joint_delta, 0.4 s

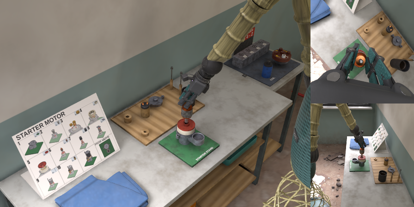R joints 160 -5 -2 133 69 -1 119, 634 -233 257, 44 -6 -89, -13 -99 1, 27. Torso joints 612. Camera 689 1177 1358, 4 -78 -62, -100 -5 0

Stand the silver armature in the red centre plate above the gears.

R491529514502496530493489
